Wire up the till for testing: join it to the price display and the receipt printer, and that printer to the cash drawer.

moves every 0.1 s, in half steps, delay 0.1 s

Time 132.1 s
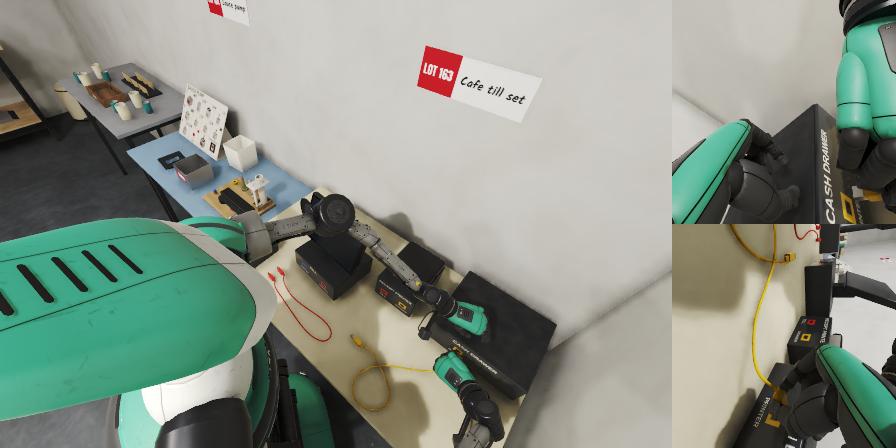C547 R586723327544571554421503561001t517536623i516560625m507545562r490543556l478542551e522671235 L604708340545589499420541543014t515473624i515432625m507457574r490460566l479461559e499631381

R508520509 Lt507522502
R506510505
Lt507522501
hold
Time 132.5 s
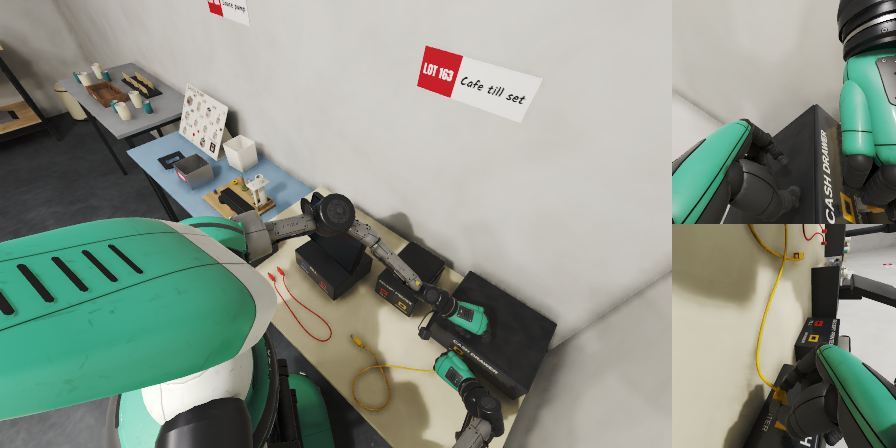C547 R588726328543572555419503559001t517536623i516560625m507545562r490543556l478542551e524670242 L604708340545589499420541543015t515474624i515432625m507457574r490460566l479461559e499631381

Rt501529486
hold
hold
hold
hold
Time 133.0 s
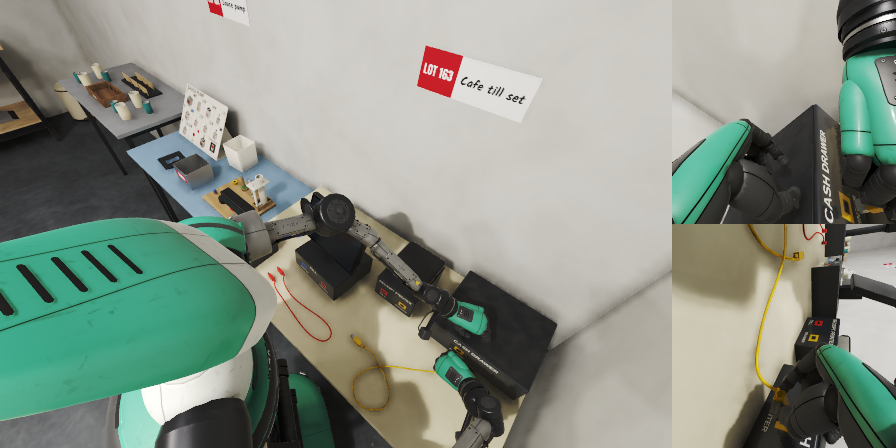C547 R588726328543572555419503559001t515536623i516560625m507545562r490543556l478542551e524670242 L604708340545589499420541543015t515475624i515432625m507457574r490460566l479461559e499631381

hold
hold
hold
Lt507520502
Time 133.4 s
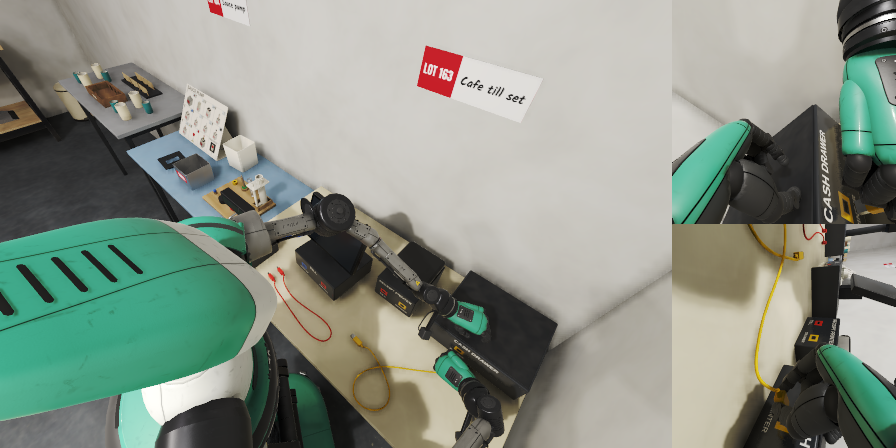C547 R588726328543572555419503559001t514537623i516560625m507545562r490543556l478542551e524670242 L604708340545589499420541543015t515475624i515432625m507457574r490460566l479461559e499631381

hold
Lt507519502
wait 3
Lt508519501
hold
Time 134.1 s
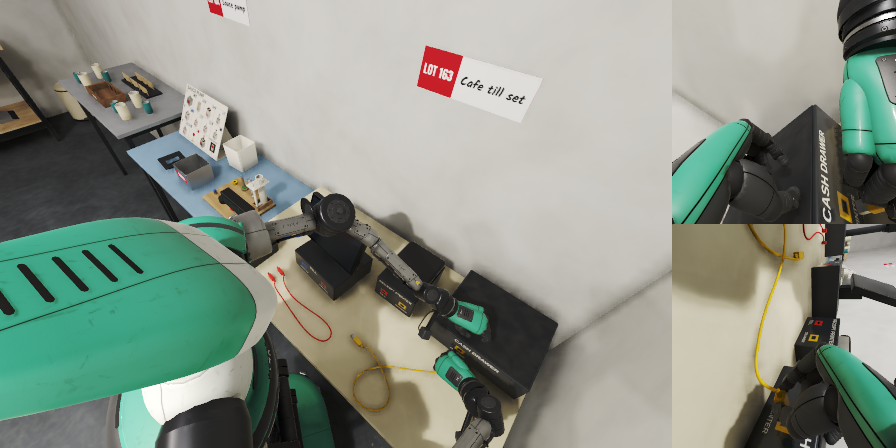C547 R588726328543572555419503559001t514537623i516560625m507545562r490543556l478542551e524670242 L605708341545589499420541544015t514474624i515432625m507457574r490460566l479461559e499631381

hold
R508502504502504506500t505529486 Lt509519502
R512504506506508513500
R515502507509510516500
R513504505509510516500 Lt509518501
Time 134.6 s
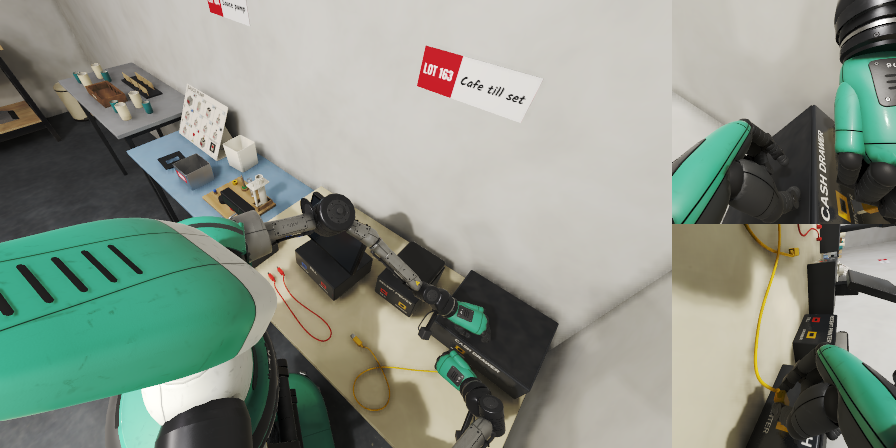C547 R589726329541573555421499561001t514537623i516560625m507545562r490543556l478542551e524669244 L604708341545589499420541543015t515474624i515432625m507457574r490460566l479461559e499631381

hold
R504502502
hold
Lt508518502
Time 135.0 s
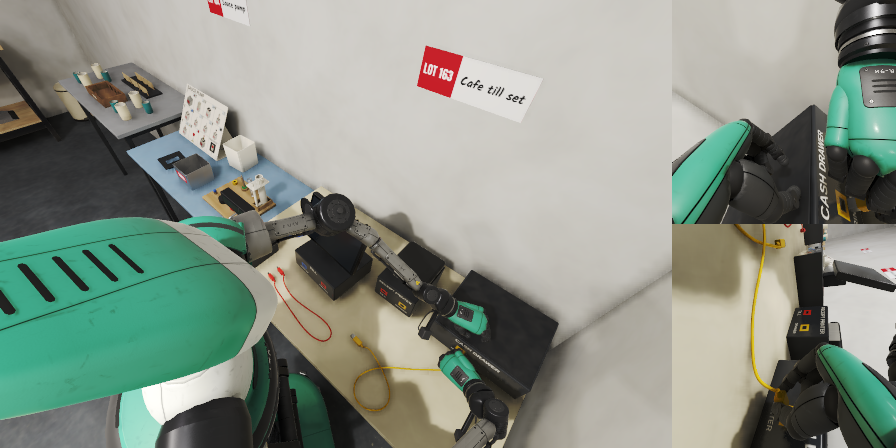C547 R590727330539573556424491565001t514537623i516560625m507545562r490543556l478542551e525667248 L604708341545589499420541543015t515474624i515432625m507457574r490460566l479461559e499631381

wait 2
Rt506529486 Lt507518502
R500502500
Lt507518502
hold
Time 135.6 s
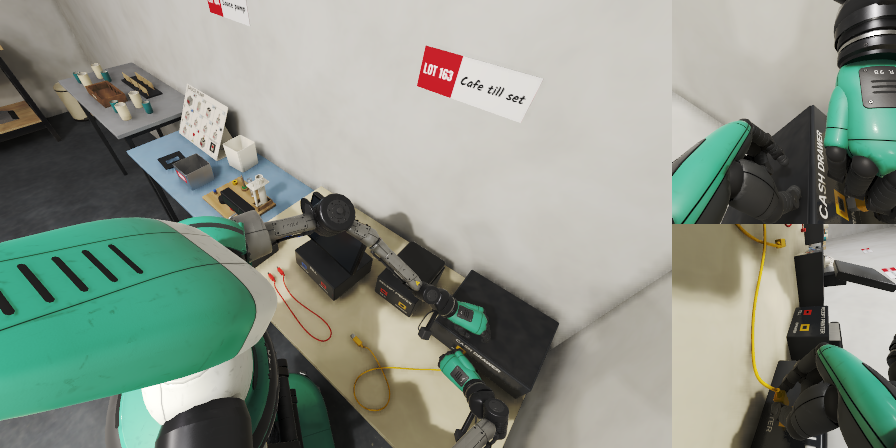C547 R590727330539573556424491565001t514537623i516560625m507545562r490543556l478542551e525667248 L604708341545589499420541543014t515474623i515432625m507457574r490460566l479461559e499631381

Lt506517503
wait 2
Lt506518502
R503500501t506530485
R502498503 Lt506519501
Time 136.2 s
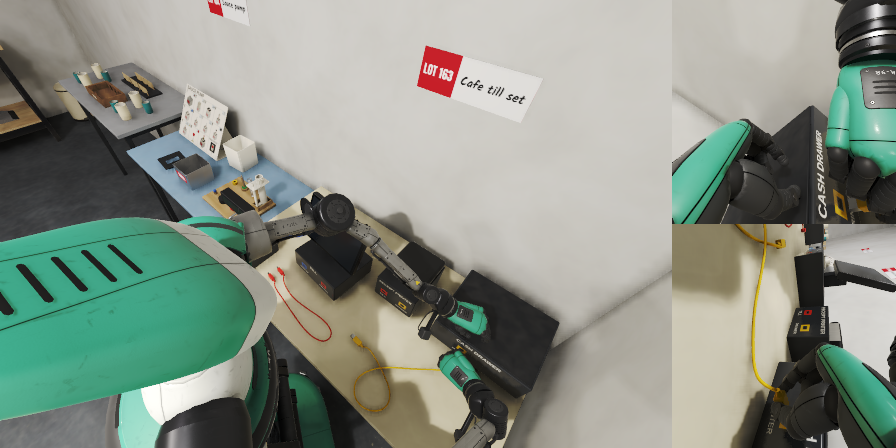C547 R590727329539573556424491565001t515537623i516560625m507545562r490543556l478542551e525668247 L604708341545589499420541543013t515473625i515432625m507457574r490460566l479461559e499631381

R505498507497500499500 Lt506519501
R506500508 Lt506519501
R508500509 Lt506519502
R507500507 Lt505519502
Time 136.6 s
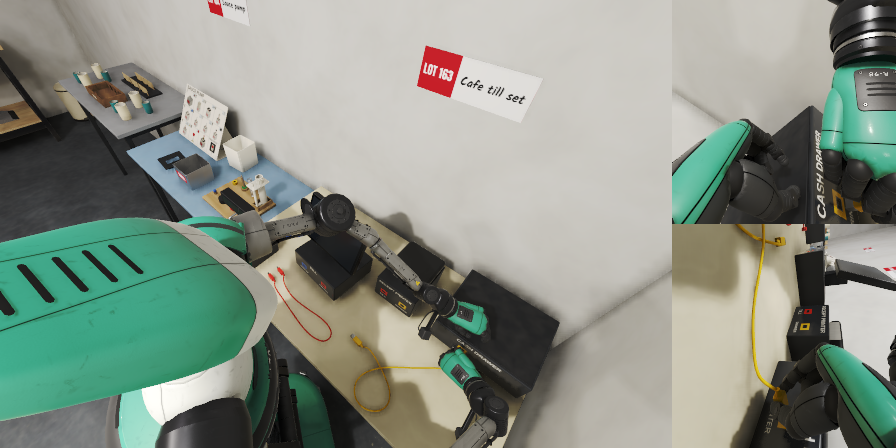C547 R591727330539574555424492565001t516536623i516560625m507545562r490543556l478542551e525667249 L604708340545589499420541543014t514473624i515432625m507457574r490460566l479461559e499631381

R506500505
hold
hold
R501500502
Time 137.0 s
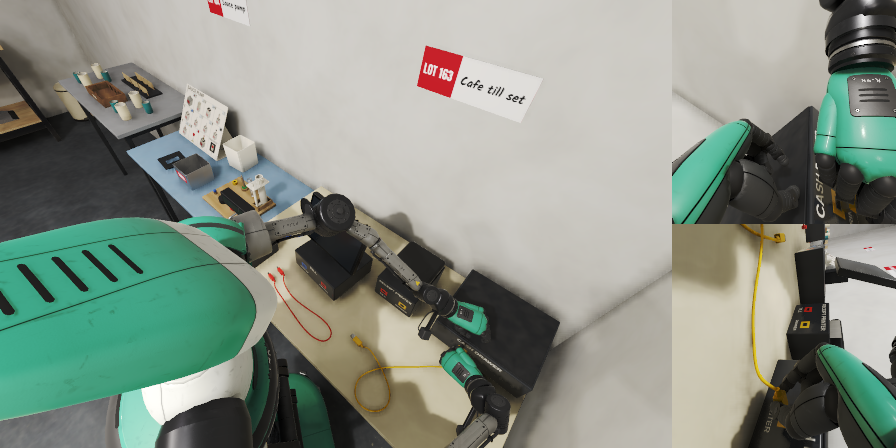C547 R592727331539574555424492565001t516536623i516560625m507545562r490543556l478542551e526665251 L604708340545589499420541543014t514473624i515432625m507457574r490460566l479461559e499631381

Lt506520502
Lt506520502
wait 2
R505502504t503530485i506470484
R506502505
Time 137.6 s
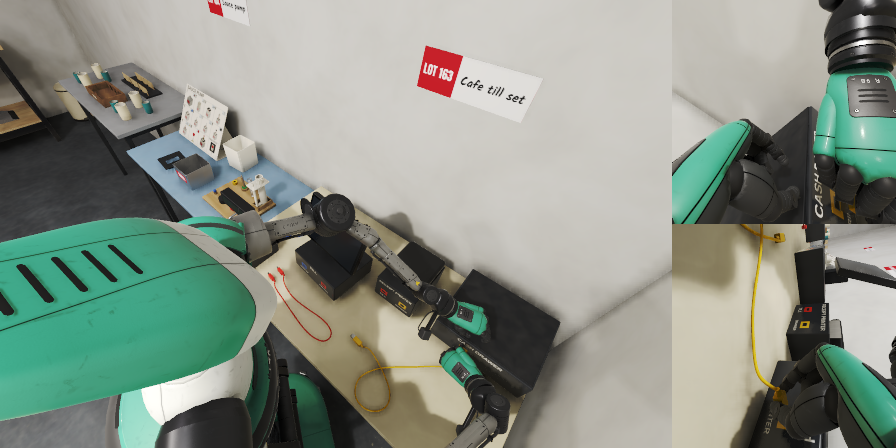C547 R592726331539574555424492565001t516536623i516560625m507545562r490543556l478542551e526665251 L604708340545589499420541543014t514473624i515432625m507457574r490460566l479461559e499631381

hold
hold
hold
hold
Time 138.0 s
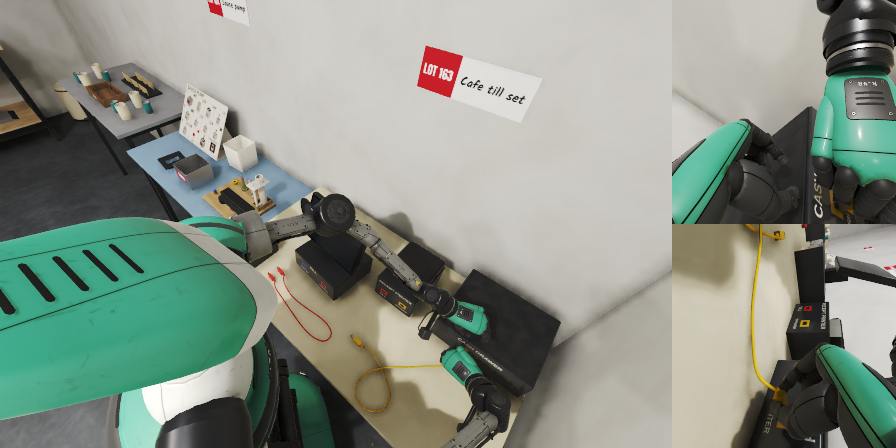C547 R592727332539574555424492565001t516536623i516560625m507545562r490543556l478542551e526664253 L605708340545589499420541544014t513473624i515432625m507457574r490460566l479461559e499631381

hold
hold
R505502504
R506502505
R505500507
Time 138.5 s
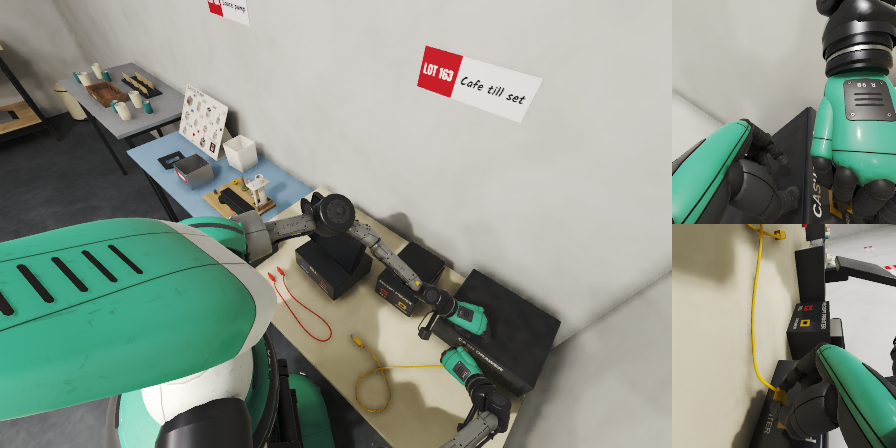C547 R593727332539574555424492565001t516536623i516560625m507545562r490543556l478542551e527663254 L604708340545589499420541544014t513473624i515432625m507457574r490460566l479461559e499631381

Lt507519501
hold
hold
R498498497 Lt507519502
R495492493
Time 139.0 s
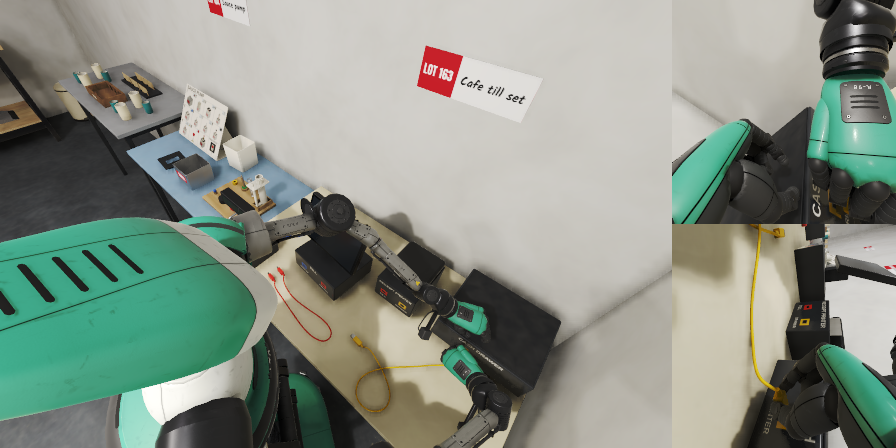C547 R593727333539574555424492565001t516536623i516560625m507545562r490543556l478542551e527662256 L604708340545589499420541544015t513474623i515432625m507457574r490460566l479461559e499631381

R496476491
R496462491
R495460493 Lt508518502
R495468496
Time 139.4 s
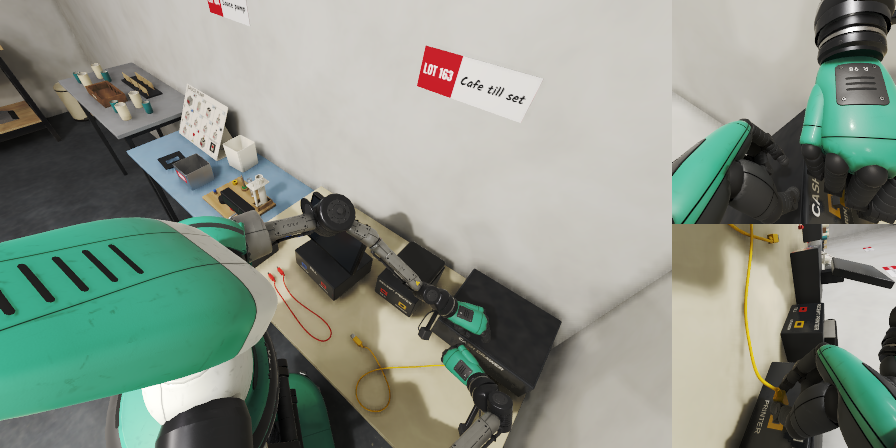C547 R592722331539574555424492565001t516536623i516560625m507545562r490543556l478542551e526666248 L604708340545589499420541544015t513474624i515432625m507457574r490460566l479461559e499631381

R499482498
Lt508517502
R501500502
hold
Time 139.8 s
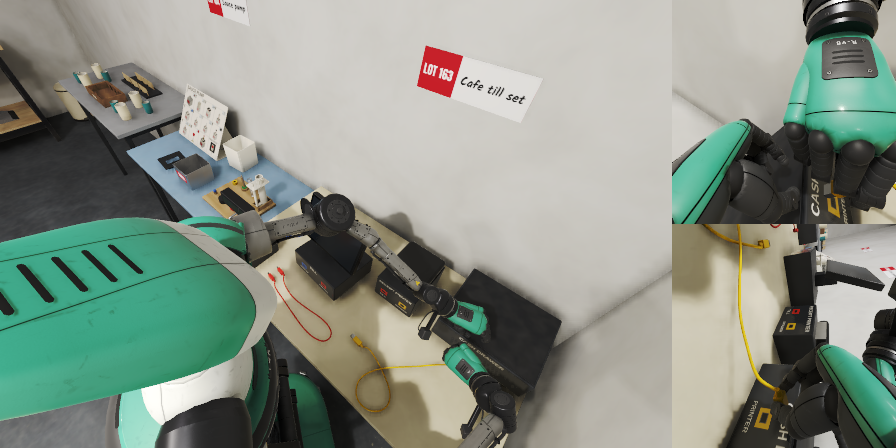C547 R591718330539574555424492565001t516536623i516560625m507545562r490543556l478542551e526667244 L604708340545589499420541544015t514474624i515432625m507457574r490460566l479461559e499631381

hold
R503500501 Lt508517502
L494518495
R503498501e504508488 Lt508516503e499510503
Re506522481 Le502510506
R503500501500500500500e507534478 Lt504513502e502510511
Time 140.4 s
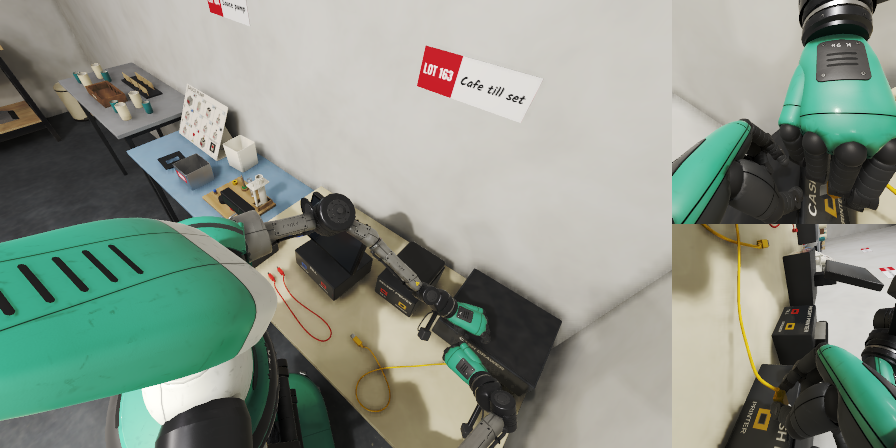C547 R591717331539574555424492565001t516536623i516560625m507545562r490543556l478542551e526667244 L604708340545590499420541544017t517476624i515432625m507457574r490460566l479461559e499631381

Re507536478 L498518501t504513501e502510511
Re510536479 L499518503t503513501e502510511
Re511536480 Le502512511
Re510534483 L499518503t502513501e501514509
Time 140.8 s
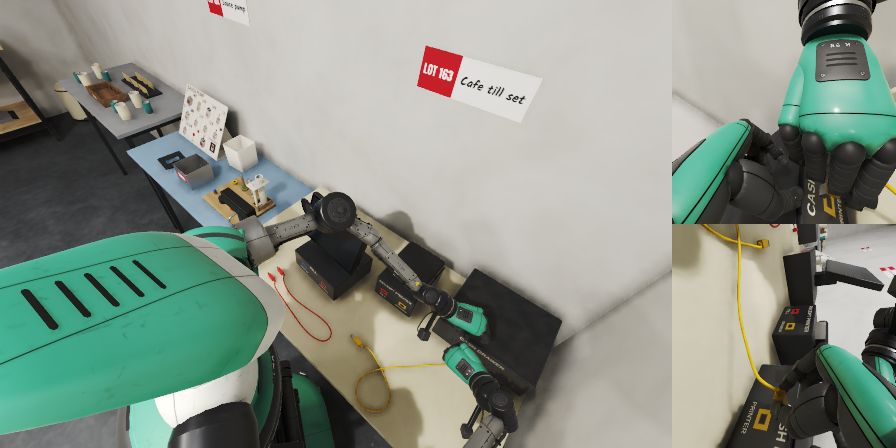C547 R591717330539574555424492565001t516536623i516560625m507545562r490543556l478542551e528674239 L604708340544590499420541544016t517475625i515432625m507457574r490460566l479461559e500630383

Re508530487 L499520503e501514509
R503502501e506524491 Lt501513501e502514506
Re504516492
L498520501t500514501
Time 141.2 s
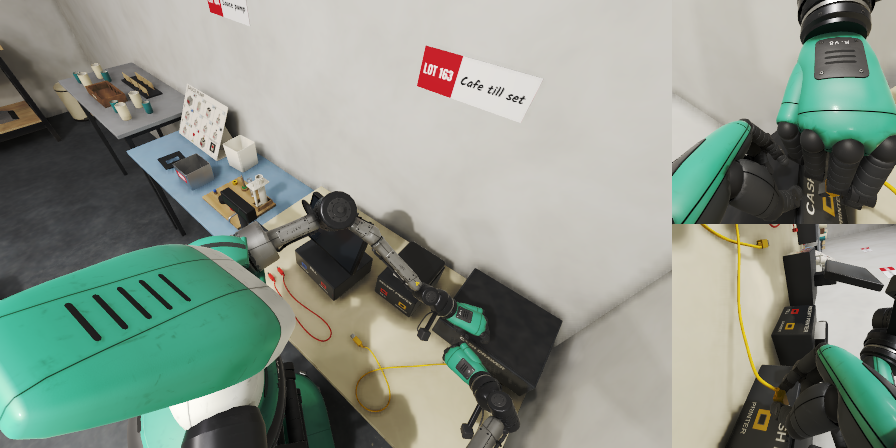C547 R591717330539574555424492565001t516536623i516560625m507545562r490543556l478542551e530681236 L604708340545590499420541544015t517474625i515432625m507457574r490460566l479461559e501630384

R502502503
hold
hold
R504514499502498499500 Lt501513502
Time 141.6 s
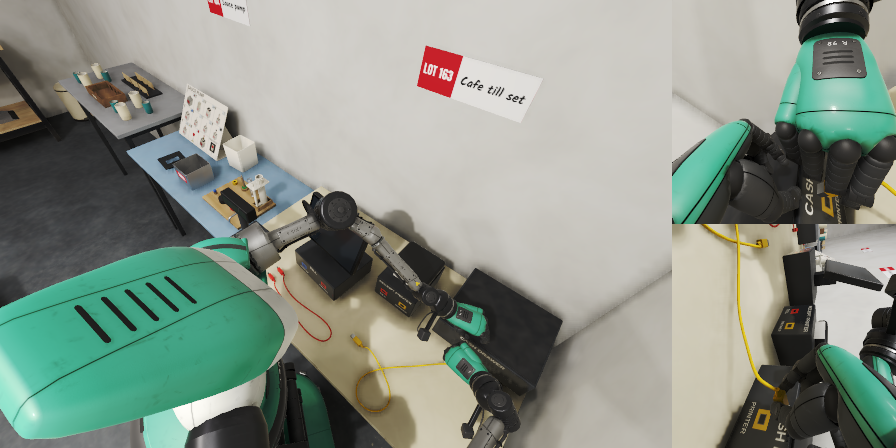C547 R591717331539574555424492565001t516536623i516560625m507545562r490543556l478542551e530682236 L604708340544590499420541544015t515474624i515432625m507457574r490460566l479461559e501630384

R509526499501496497500 Lt500507501
R513540501498494494500
R518544505498494494500 Lt500506501
R515536504498496497500
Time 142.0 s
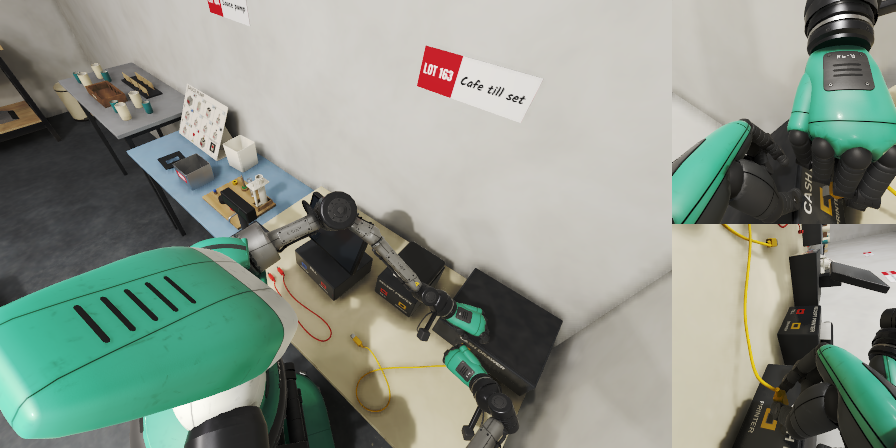C547 R592722330539573556422494563001t516536623i516560625m507545562r490543556l478542551e530682238 L604709340544590499420540543017t515476625i515432625m507457574r490460566l479461559e501630384

R509522503499498498500 Lt500506501
R505512504
hold
Lt500506501
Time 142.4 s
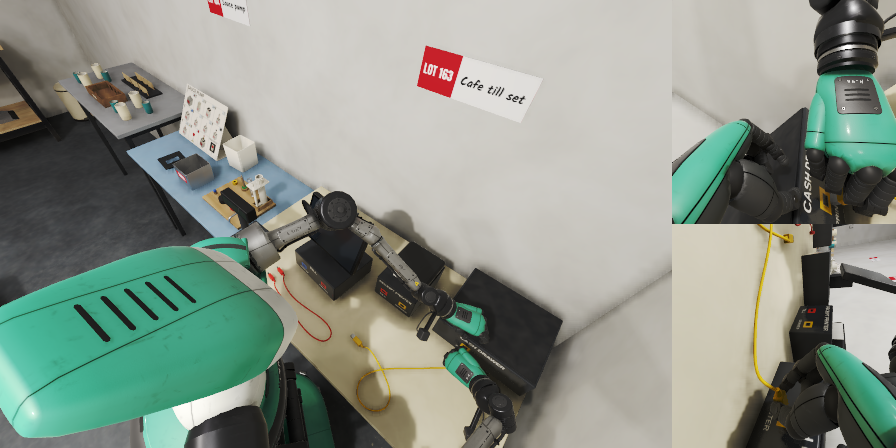C547 R594727331540572557421496561001t516536623i516560625m507545562r490543556l478542551e530682242 L603709340544590498419540543016t515476625i515432625m507457574r490460566l479461559e501630384

hold
Lt500505501
hold
R504502499
Lt500505501
hold
Lt500504501
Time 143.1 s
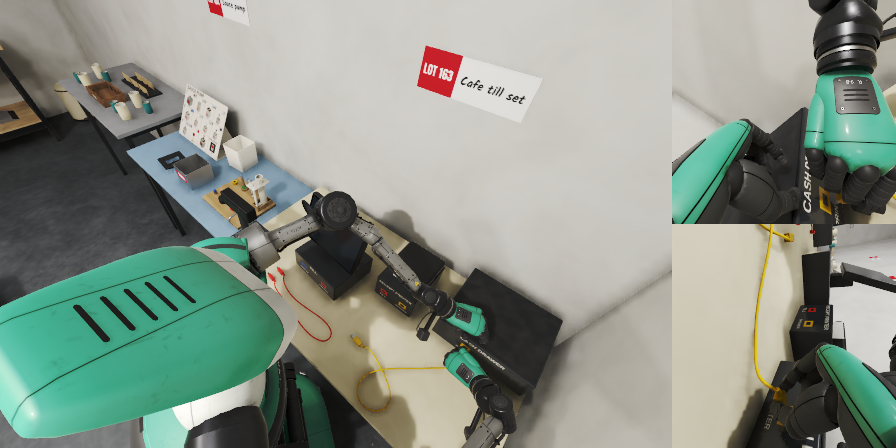C547 R595727331540572556421496561001t516536623i516560625m507545562r490543556l478542551e530681243 L603709340544590499419540543016t515475625i515432625m507457574r490460566l479461559e501630384

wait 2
R502502503
R505502504 L501514497
R506502505
R507500507 L498514497t500504500
R508502509
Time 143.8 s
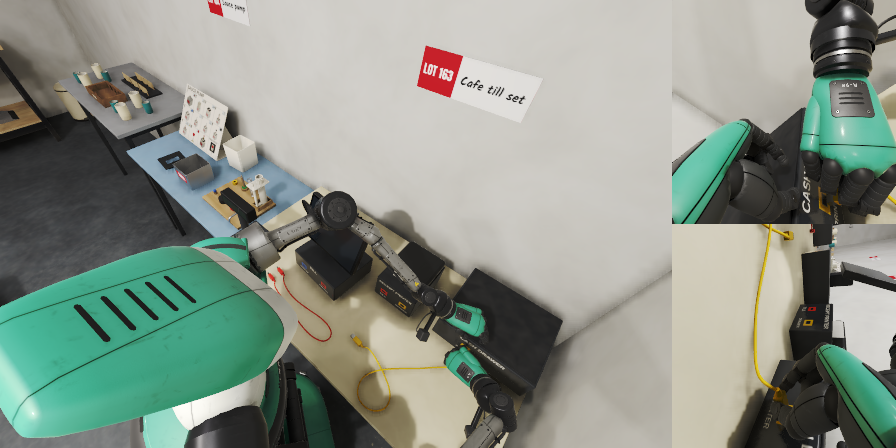C547 R595727332540572556421496561001t516536623i516560625m507545562r490543556l478542551e531681244 L603709339544590499419540543015t514475625i515432625m507457574r490460566l479461559e501630384

R508502509
R507502507 Lt503504501
R506500508
hold
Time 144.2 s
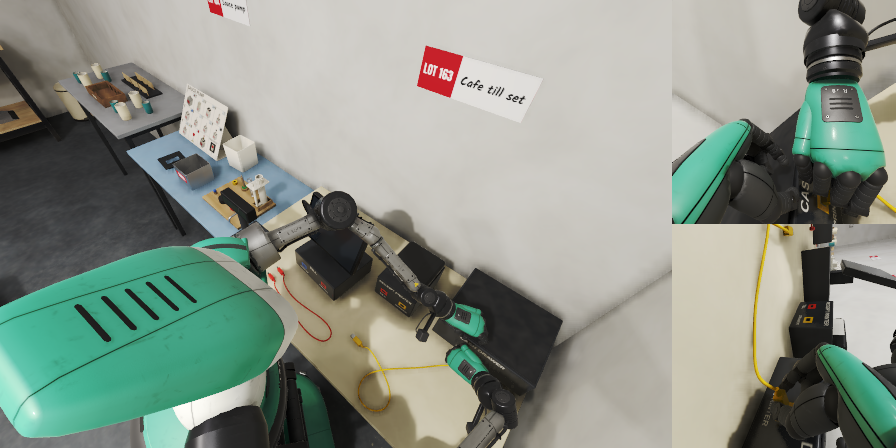C547 R596727333540572556421496561001t516536623i516560625m507545562r490543556l478542551e531680246 L603709339544590499419540544015t513474624i515432625m507457574r490460566l479461559e501630384

Lt504504501
hold
Lt505504501
hold
hold
Lt506504501
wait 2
L501512497
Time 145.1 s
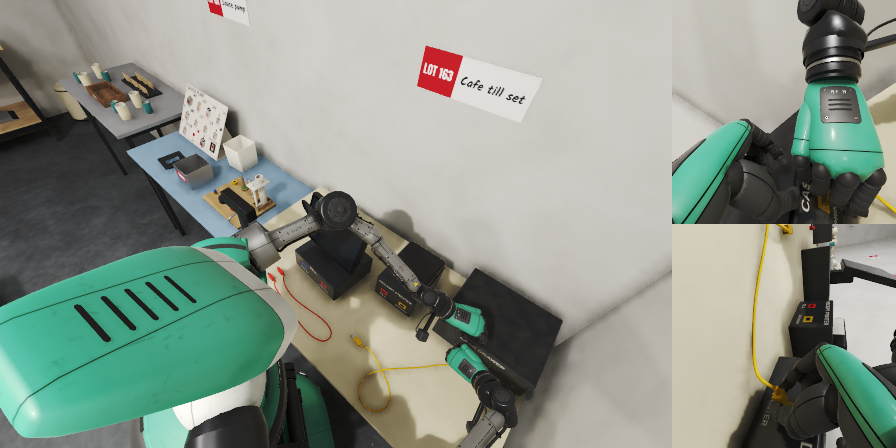C547 R597727334540572556421496561001t517536623i516560624m507545562r490543556l478542551e532679247 L603709340544590499420540544015t514474624i515432625m507457574r490460566l479461559e501630384

hold
hold
hold
Lt506503502
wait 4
Lt505504500
hold
hold
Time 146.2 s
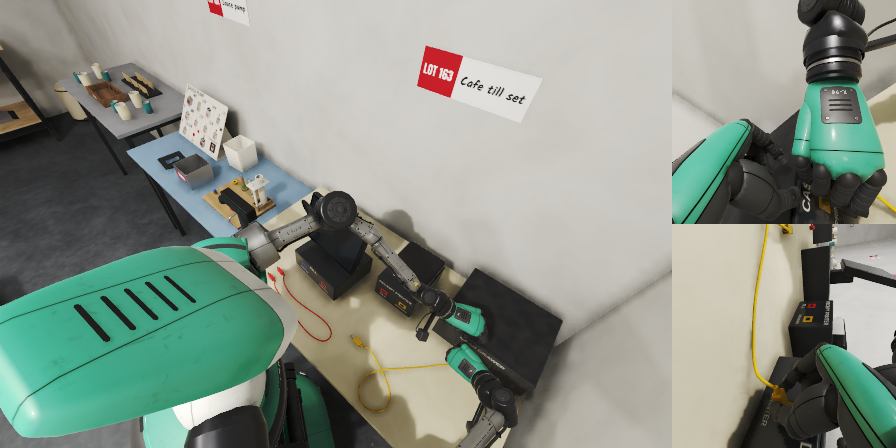C547 R597727334540572556421496561001t517536623i516560624m507545562r490543556l478542551e532679247 L603709340544590499420540544015t515474625i515432625m507457574r490460566l479461559e501630384

hold
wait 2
R503502501
hold
hold
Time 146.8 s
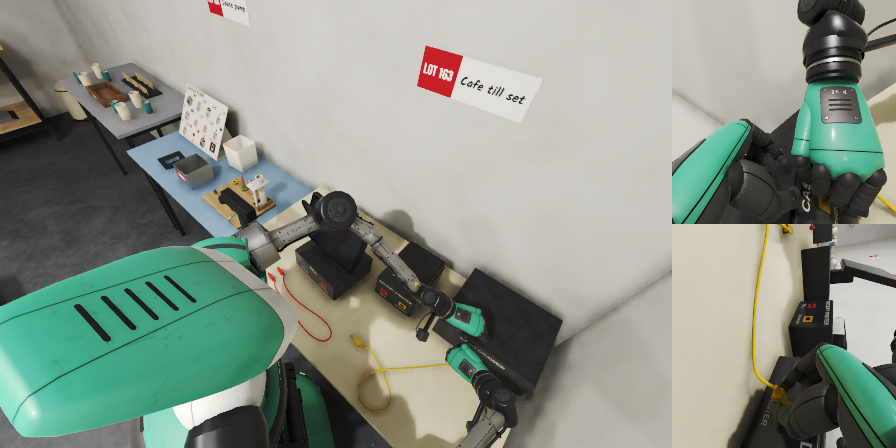C547 R597727334540572556421496561001t517536623i516560624m507545562r490543556l478542551e532679247 L603709340544590499420540544015t514474624i515432625m507457574r490460566l479461559e501630384

hold
hold
hold
hold
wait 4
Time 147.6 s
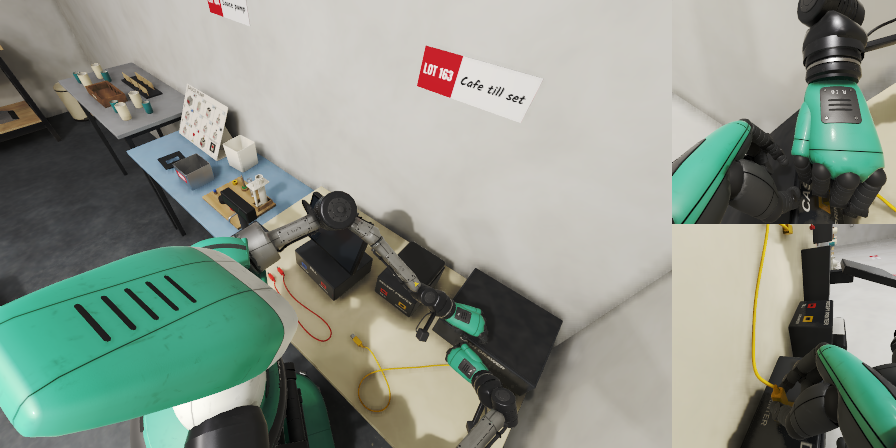C547 R597727334540572556421496561001t517536623i516560624m507545562r490543556l478542551e532679247 L603709340544590499420540544015t515474624i515432625m507457574r490460566l479461559e501630384

hold
hold
hold
hold
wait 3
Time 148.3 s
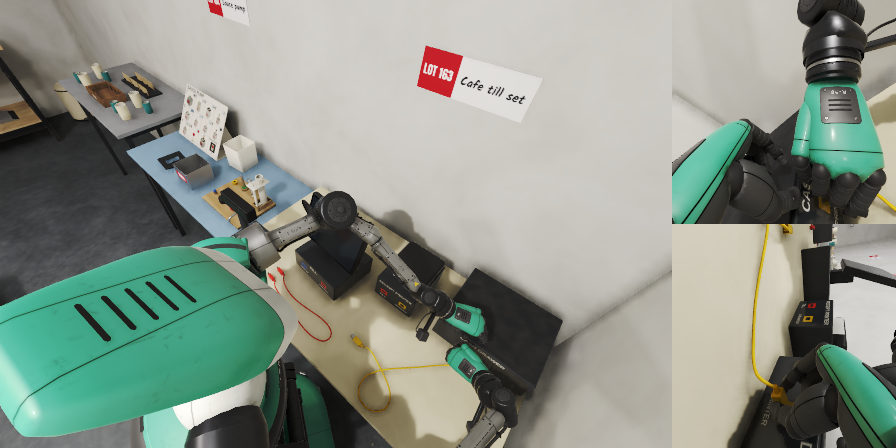C547 R597727334540572556421496561001t516536623i516560624m507545562r490543556l478542551e532679247 L603709340544590499420540544015t515474624i515432625m507457574r490460566l479461559e501630384

hold
hold
hold
R504500502499500498500
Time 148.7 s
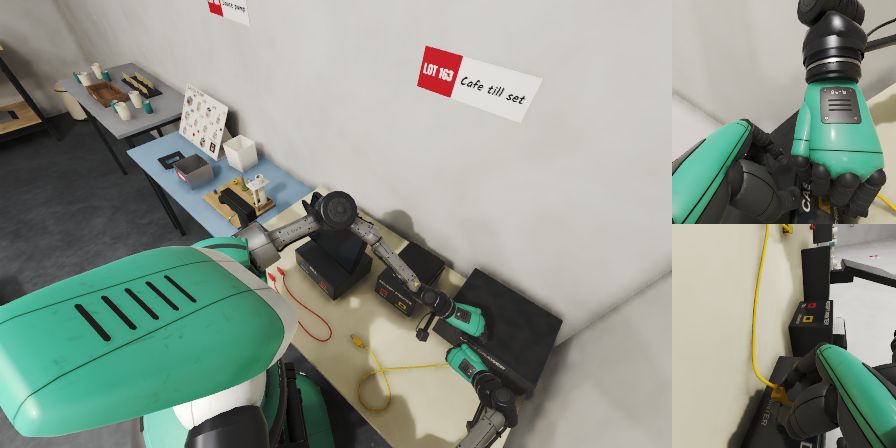C547 R597727334540572556421496561001t516536623i516560624m507545562r490543556l478542551e532679247 L603709340544590499420540544015t515474624i515432625m507457574r490460566l479461559e501630384

R505500504496500498500
R510500508
R515500511 Lt505503502
R517498515 Lt504503502
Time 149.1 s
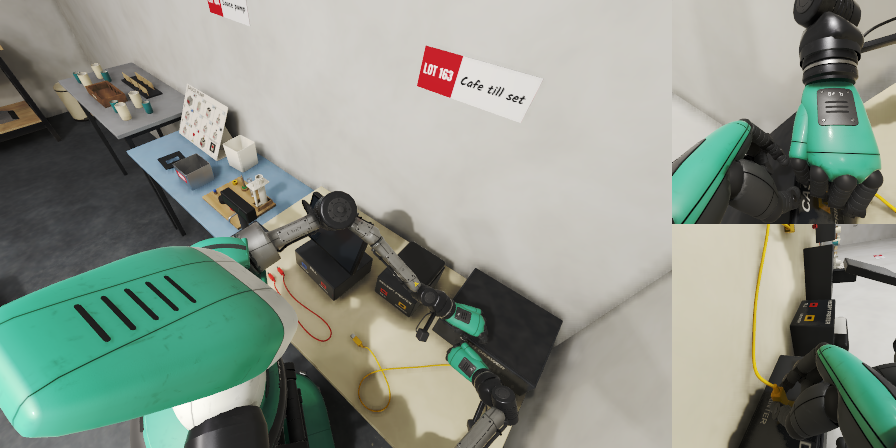C547 R597727334540573555421498561001t516536623i516560624m507545562r490543556l478542551e532678249 L603709340544590499420540544015t515474624i515432625m507457574r490460566l479461559e501630384

R519498516502500499500t501530485
hold
R514500513t501530485 Lt504504500
hold
